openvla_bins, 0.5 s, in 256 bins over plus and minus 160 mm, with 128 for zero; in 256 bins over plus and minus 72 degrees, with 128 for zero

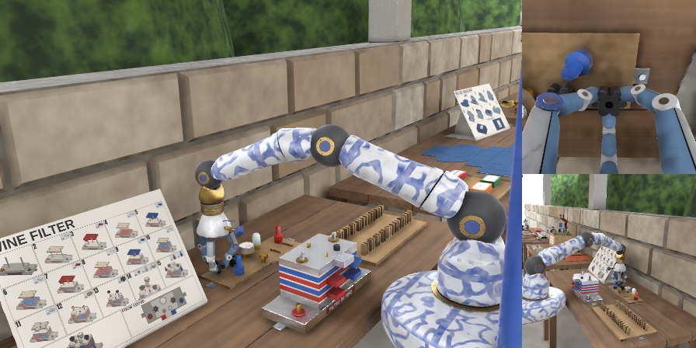R -118 241 1333, 5 96 28, -93 15 -33, 27, tips 0 -21 145, 19 11 145, -19 11 145. Base. Camera 630, -5 -96 -28

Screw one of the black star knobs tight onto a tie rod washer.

176 71 98 125 85 115 22 128 129 127 127 128 127 129 127 127 128 128 128
